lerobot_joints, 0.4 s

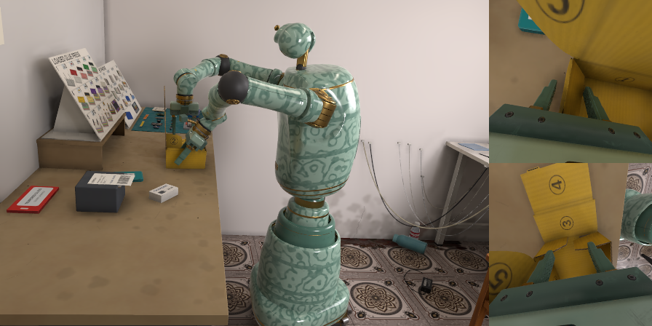R joints 114 23 -105 90 -107 96 -60, 537 -94 79, 0 1 -100, -100 -9 0, 64. L joints 119 25 -123 117 -149 80 -93, 544 114 36, 58 5 -81, 9 -100 0, 52. Torso joints 237. Base. Camera 470 1508 528, -11 -94 -33, -99 9 9
{"right_j1.pos": 114.5, "right_j2.pos": 23.4, "right_j3.pos": -104.7, "right_j4.pos": 90.0, "right_j5.pos": -107.4, "right_j6.pos": 95.9, "right_j7.pos": -60.3, "right_grip.pos": 58, "left_j1.pos": 119.2, "left_j2.pos": 25.2, "left_j3.pos": -122.9, "left_j4.pos": 117.5, "left_j5.pos": -149.4, "left_j6.pos": 80.4, "left_j7.pos": -93.2, "left_grip.pos": 47, "t1.pos": 236.9, "forward.pos": 0.0, "left.pos": 0.0, "turn_left.pos": 0.0}

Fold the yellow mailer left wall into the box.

{"right_j1.pos": 114.1, "right_j2.pos": 23.4, "right_j3.pos": -105.0, "right_j4.pos": 90.0, "right_j5.pos": -107.4, "right_j6.pos": 95.8, "right_j7.pos": -60.3, "right_grip.pos": 60, "left_j1.pos": 119.4, "left_j2.pos": 26.3, "left_j3.pos": -123.3, "left_j4.pos": 118.2, "left_j5.pos": -149.9, "left_j6.pos": 80.0, "left_j7.pos": -93.2, "left_grip.pos": 0, "t1.pos": 236.3, "forward.pos": 0.0, "left.pos": -0.1, "turn_left.pos": 0.0}
